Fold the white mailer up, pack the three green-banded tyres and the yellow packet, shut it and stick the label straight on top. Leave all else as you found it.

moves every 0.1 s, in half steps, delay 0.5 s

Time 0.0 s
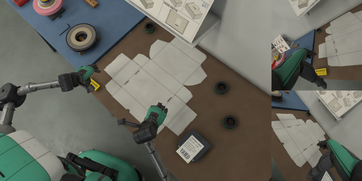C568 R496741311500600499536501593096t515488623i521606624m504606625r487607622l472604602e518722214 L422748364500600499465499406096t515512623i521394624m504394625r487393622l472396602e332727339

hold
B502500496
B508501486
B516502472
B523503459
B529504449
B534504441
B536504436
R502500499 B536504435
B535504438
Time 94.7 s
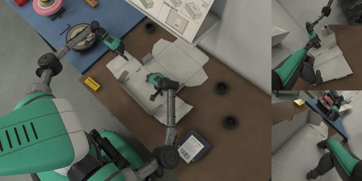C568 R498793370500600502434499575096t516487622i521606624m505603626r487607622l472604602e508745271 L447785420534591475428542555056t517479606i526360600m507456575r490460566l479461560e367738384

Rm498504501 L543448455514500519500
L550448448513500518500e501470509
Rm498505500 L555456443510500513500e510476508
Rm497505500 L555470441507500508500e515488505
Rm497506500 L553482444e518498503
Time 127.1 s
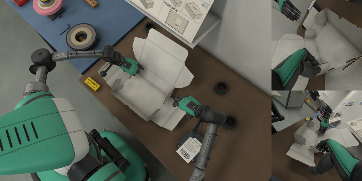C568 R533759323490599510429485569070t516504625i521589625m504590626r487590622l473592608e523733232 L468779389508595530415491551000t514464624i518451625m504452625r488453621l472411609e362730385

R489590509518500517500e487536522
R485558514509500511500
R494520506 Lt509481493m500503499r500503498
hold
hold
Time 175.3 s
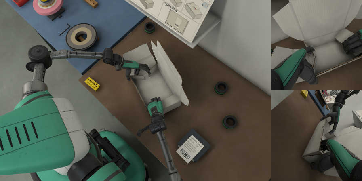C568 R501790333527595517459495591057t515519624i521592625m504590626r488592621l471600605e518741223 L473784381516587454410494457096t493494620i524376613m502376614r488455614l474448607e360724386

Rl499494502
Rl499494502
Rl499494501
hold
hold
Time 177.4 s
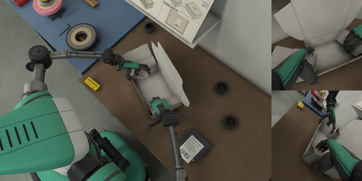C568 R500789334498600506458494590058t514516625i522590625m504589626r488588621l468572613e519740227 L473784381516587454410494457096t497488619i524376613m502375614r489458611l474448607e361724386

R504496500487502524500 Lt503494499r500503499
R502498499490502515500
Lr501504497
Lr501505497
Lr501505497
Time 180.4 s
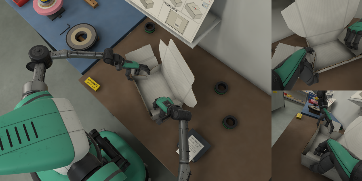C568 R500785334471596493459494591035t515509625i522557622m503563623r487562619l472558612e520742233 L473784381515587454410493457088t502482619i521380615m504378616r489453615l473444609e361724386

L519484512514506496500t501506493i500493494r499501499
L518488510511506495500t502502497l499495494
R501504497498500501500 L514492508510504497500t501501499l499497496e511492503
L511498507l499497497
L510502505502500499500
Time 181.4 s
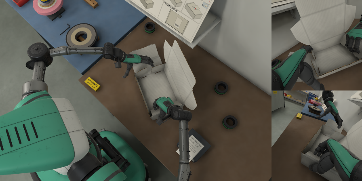C568 R501785334471596494459494591034t517509625i521556622m503561623r488559618l474553611e520742233 L477773385517593466407503463096t515536607i521370607m504370608r487369604l470376585e362720387

R501500495506506491500t499511499i500497499m500498499r500498499l501499500e504488479 L506498513499506505500
R502494492513512483500t500499500i500501500m500501500r500500499l500501500 L513496525497510514500
R504490491516514481500r500501500 L516496526495512515500
R502488492518514480500t501499500i500501500m500502500r500503501l500501500 L514498522496510512500
R500486493518514480500t501499500i500501500m500503500r500503501l501503500 L510504513497506511500
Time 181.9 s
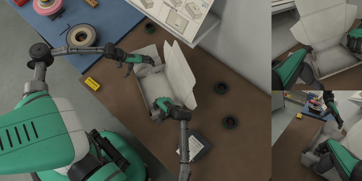C568 R501785334471596494459494591034t517509625i521556622m503561623r488559618l474553611e520742233 L478773386517593466407503463096t515536607i521370607m504370608r487369604l469375583e364721387

R499488494518512480500t501498500i500502500m500504500r500504500l501504500 L507508503498502508500
R500492496512506488500t499497499i500517501m500514501r500512502l499512499 L502508499
Rt498500499i500521501m500514502r500513502l500512499
Rt498503500i499522501m501511502r500514502l498517498
Rt499506500i499512500m501506501r500509501l500515499
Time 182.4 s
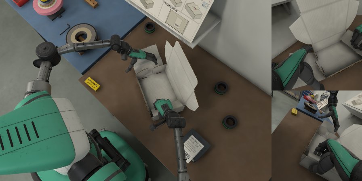C568 R502783332487599509467487594040t517506625i522560623m503563623r488561619l474555611e520738224 L481773391504592462405492471096t515536607i521370607m504370608r487369604l469375583e372721388

Ri499501501m501501501r500506501l499514499
Rt500505500i500496501m500499500r500499500l499504500
Rt500508500i500493501m500496500r500495500l499498500 L500500500r498501502
Ri500495500m500495499 Lr498504503
Rt500507500i500496500m500494499r500496500l500497500 Lr498505503
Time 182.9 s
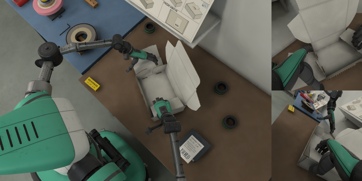C568 R502782332494598517470482594061t515505624i521584625m503579625r488577621l473572610e519737219 L481774391502592461405490471096t515536607i521370607m504370608r487369604l469375583e375721388

Rt500507500i500497500m500494499l500497500 Lr497505503
Ri500497500m500496500r500498500 Lr497505503
Rm500496500r500498500l500498500 Lr497505503
Rt500505500i500499500 Lr497505503
Rt500504500i500501500m500497500 Lr497505502
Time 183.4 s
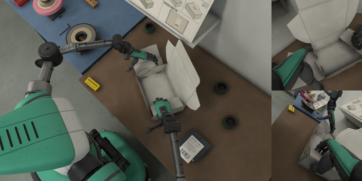C568 R502782332494598517470482594054t515510624i521579625m504579625r488575621l472578609e519737219 L481774391502592461405490471096t515536607i521370607m504370608r485371607l469375583e375721388

Rt500503500 Lr497505502
Rt500502500 Lr498505502
Lr499505502
Rm500498500 Lr500505502
Lr500505502
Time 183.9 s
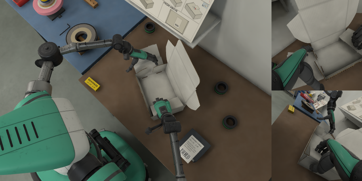C568 R502782332494598517470482594051t516511625i521577626m504578626r488573621l472575609e519737219 L481774391502592461405490471096t515536607i521370607m504370608r481380611l469375584e375721388

Ri500501500 L502500499501502502500r501514504
L506500499r501514504
L510500497499502503500r501514503
Rt500502500 L511502495499504503500r501514501
L510502497r501514501
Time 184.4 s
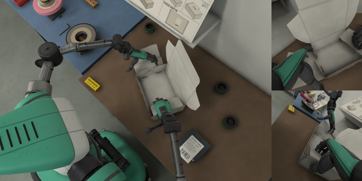C568 R502782332494598517470482594052t516511625i521578626m504578626r488572621l472575609e519737219 L481774391502592461405490471096t515536607i521370607m504370608r480386614l468375584e375721388

Lr502514500
Lr502513499
Lr502513498
Lr502513497
L501500497497498499500r502511498
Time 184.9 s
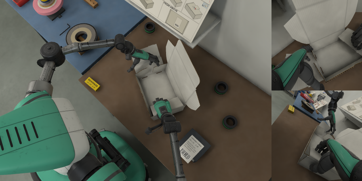C568 R502782332494598517470482594053t516511625i521579625m504578626r488572621l472575609e519737219 L483774391499592461404488474096t515536607i521370607m504370608r482408618l469375583e378721388

L502500492r501510498
L503502486496494498500r501509499
L507506477495490499500r501509498
L508510474492488498500r501509498
L508510474492488498500r501509498e496496500
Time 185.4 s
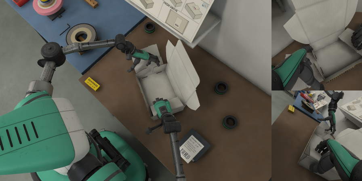C568 R502782332494598517470482594053t516511625i521579625m504578626r488572621l472575609e519737219 L484775391499592461404488474096t515536607i521370607m504370608r485429616l469375583e378721388

L503516482490494499500r501509498e497502499
L497522490491502501500r501509497
L491528496492504502500r502509496
L490526499494504501500r502509495
L490528499495504503500i496503502r501509495
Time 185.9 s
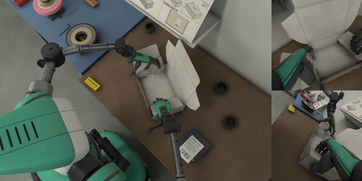C568 R502782332494598517470482594053t516511625i521579625m504578626r488572621l472575609e519737219 L485776385504590456406488467096t515536607i521370607m504370608r487444613l469375583e378722388

L490528499495504503500r501508495
L492526498493504504500r501507496
L496518500496502505500i495500500m502499500r500504498
L498512501i494499499r500500501
Lr499495504
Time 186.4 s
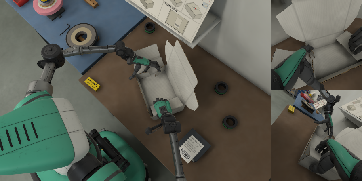C568 R502782332494598517470482594053t515511625i521579625m504578626r488572621l472575609e519737219 L485781383505587451406487468096t515536607i525369606m502370607r489458608l469375583e377724388

Lr499491506
Li494500500m503500501r500491505
Lr500492504
Lr499497501
L502510496497492507500r500503498
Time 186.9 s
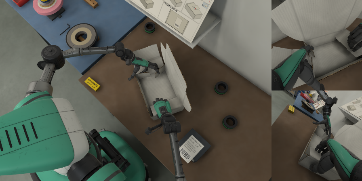C568 R502782332494598517470482594052t515511625i521579625m504578626r488572621l472575609e519737219 L483783383504586449405487471096t515536606i527371607m501370607r490466604l469375583e376726387

L510510489496480509500r501509494
L509510488496478509500r502509494
L505510492r502508494
Lr501507495
Lr500504498
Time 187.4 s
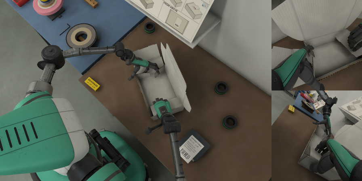C568 R502782332494598517470482594052t515511625i521579625m504577626r488572621l472575609e519737219 L483783383504586449406487470096t515536606i527370607m501370608r489455610l469375583e376726387

Lr499499503
Lr499492507
Lr499491508
Lt487492507r500489508
Lt488482512i494500500r499489508
